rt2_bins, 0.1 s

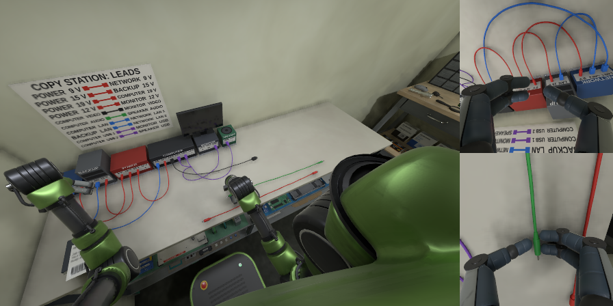R 411 -183 849, 4 -1 -100, -100 0 -4, 10, tips 0 -15 129, 12 13 130, -12 13 130. L 585 380 1046, 27 -11 -95, 39 92 0, 19, tips 0 19 129, 12 -17 130, -12 -18 131. Base. Head -24 50. Camera 103 -31 1601, 59 -26 -77, -41 -91 0

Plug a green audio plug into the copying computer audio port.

0 128 128 128 128 128 128 248 128 129 129 128 128 129 128 128 129 128 128 128 128 128 128 216 128 128 128 128 128 128 128 128 128 128 128 128 128 128
